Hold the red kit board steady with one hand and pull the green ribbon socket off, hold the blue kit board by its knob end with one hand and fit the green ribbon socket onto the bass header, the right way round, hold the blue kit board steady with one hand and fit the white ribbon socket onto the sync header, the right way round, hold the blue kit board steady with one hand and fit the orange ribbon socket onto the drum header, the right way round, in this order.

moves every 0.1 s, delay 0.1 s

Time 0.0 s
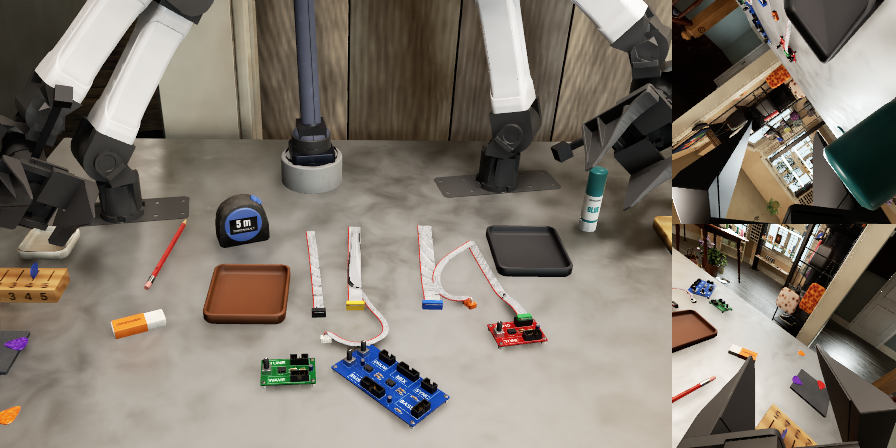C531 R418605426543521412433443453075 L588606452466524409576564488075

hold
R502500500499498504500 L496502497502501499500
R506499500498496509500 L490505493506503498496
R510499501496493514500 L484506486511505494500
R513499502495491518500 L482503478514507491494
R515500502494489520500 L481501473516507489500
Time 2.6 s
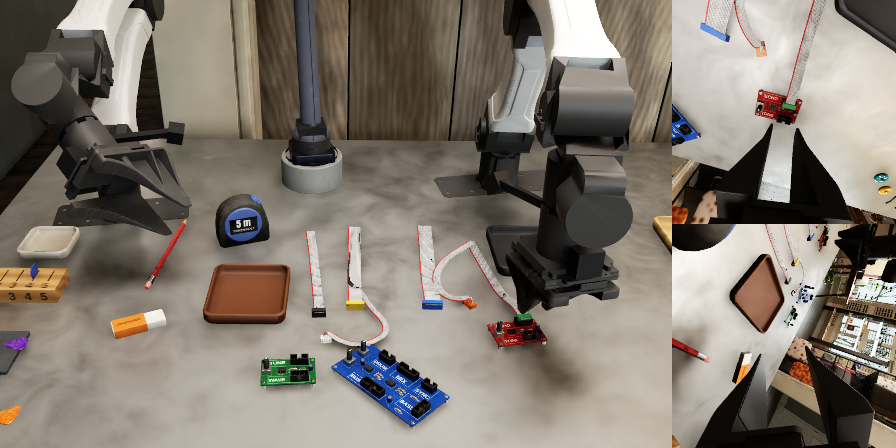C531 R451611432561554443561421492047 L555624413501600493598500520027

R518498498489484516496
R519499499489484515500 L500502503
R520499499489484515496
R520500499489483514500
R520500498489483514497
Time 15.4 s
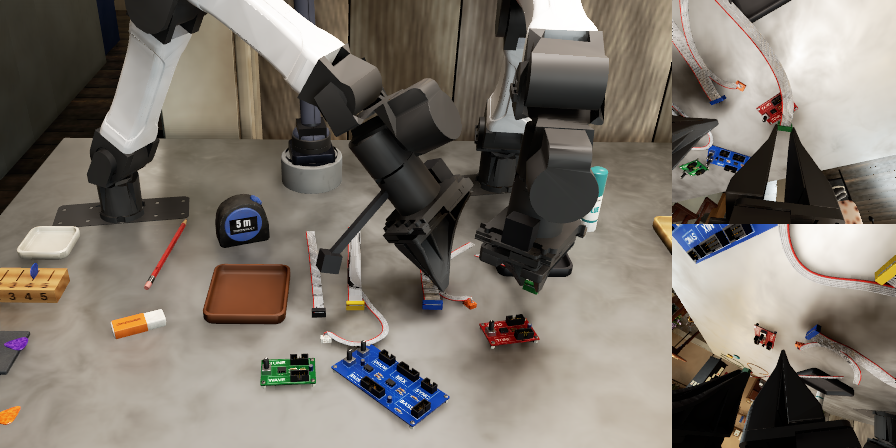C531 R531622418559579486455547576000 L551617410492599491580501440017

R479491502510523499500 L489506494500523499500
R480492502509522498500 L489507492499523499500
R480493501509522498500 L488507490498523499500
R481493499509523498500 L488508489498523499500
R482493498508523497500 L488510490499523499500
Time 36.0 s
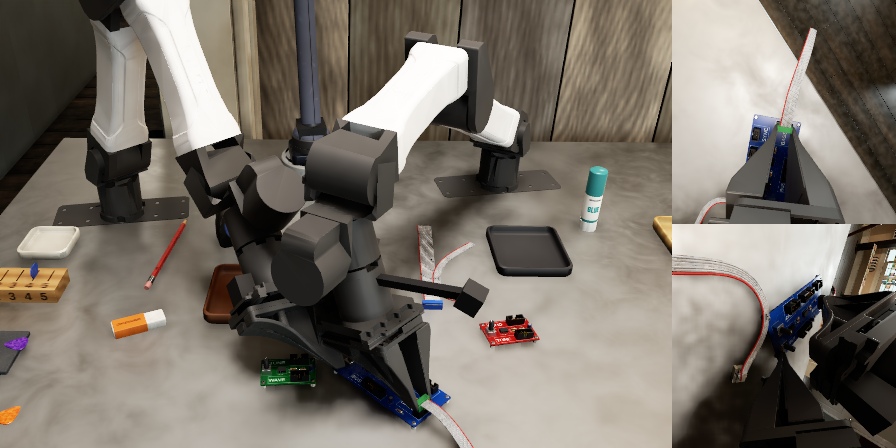C531 R500634393533561428546423456000 L518631379521594473430495429017

L502558537523501500500
L502557535522501500500
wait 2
L507538522515500499500
L511521510508499497500
L515517505506495496500
L517517503505492495500
L519517502505498495500
L522518503505506494500
L521519504505507495500
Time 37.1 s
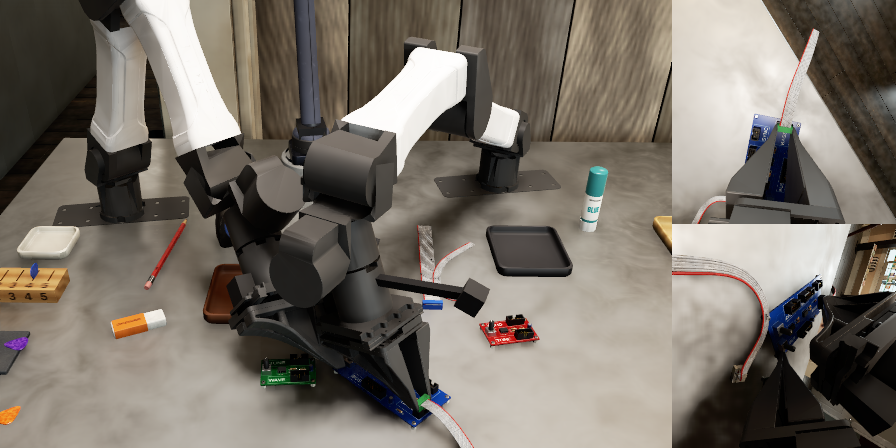C531 R500634393533561428546423456000 L518630379523593473431496427017

L519521505506503496500
L515527506508494498500
L512537512512487498500
L508547518516487499500
L505558527520493499500
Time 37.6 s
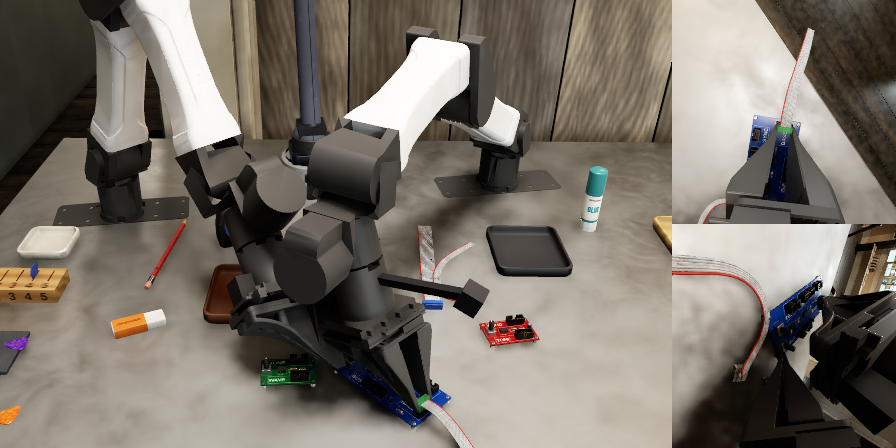C531 R500634393533561428546423456000 L518630378522593471430494429017

L505572540525500500500
L505579549529504500500
L504577549529505501500
L503573546527503502500
L502566541525502501500
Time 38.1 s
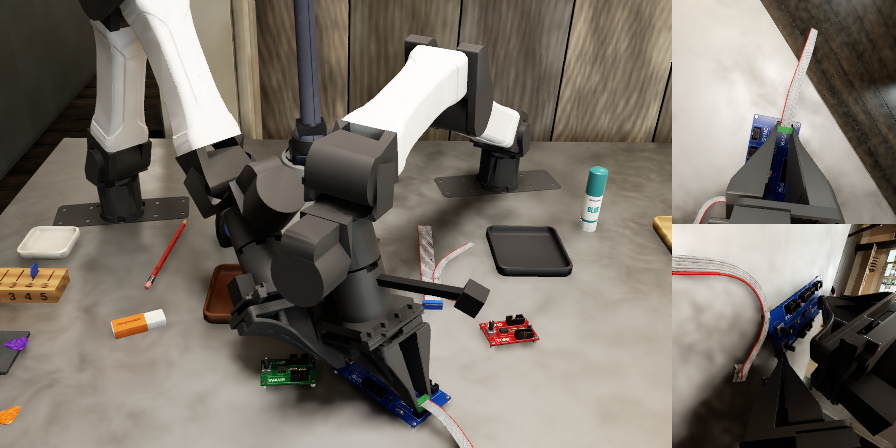C531 R500634393533561428546423456000 L518631379522594473430496429017

L501559536523501500500
L501558535523501500500
L502558534
hold
hold
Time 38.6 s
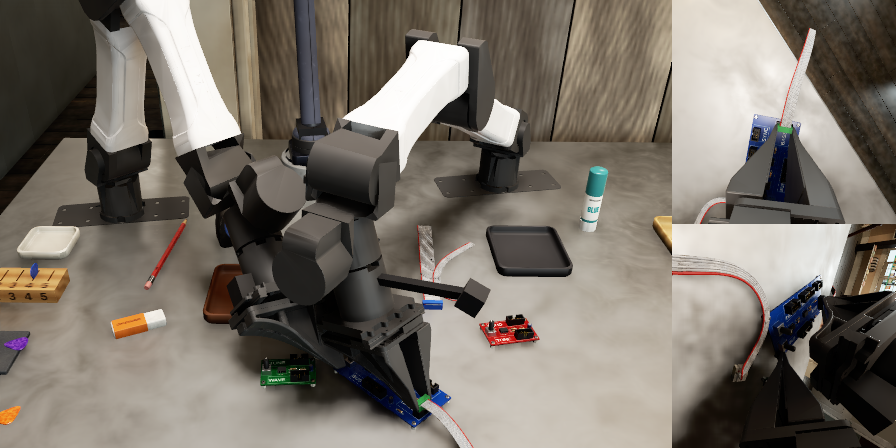C531 R500634393533561428546423456000 L518631379521594472430495429017

L500542524516502500500
L500525514510501499500
L502505504503501499500
L503489495497500499500
L501490496498501499500
L499495498500501499500
L497497500
L497498500500500499500
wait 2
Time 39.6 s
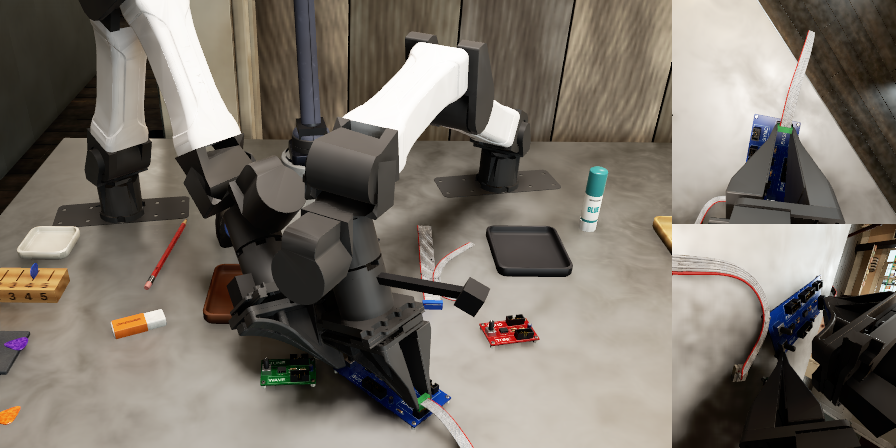C531 R500634393533561428546423456000 L517629379522593471430495429017

hold
hold
hold
hold
L500504501501501497500
hold
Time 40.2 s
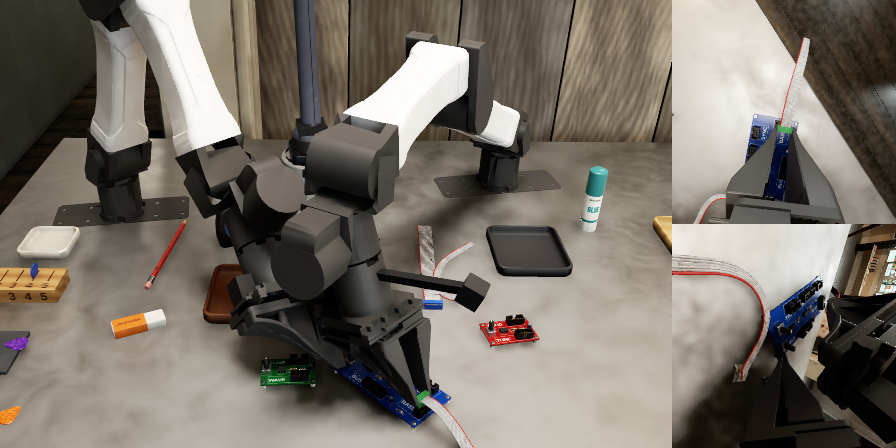C531 R500634393533561428546423456000 L517628378522593471430494429017

L500503501501502497500
L500503501
L500504501501501497500
hold
hold
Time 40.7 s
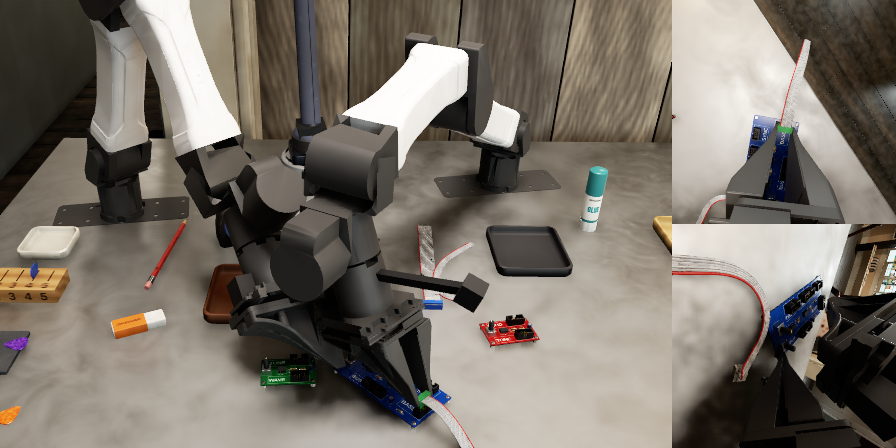C531 R500634393533561428546423456000 L517628378523593471429496430017

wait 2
L499504499500500499500
L498505499
L498506499500499499500
L499506499
hold
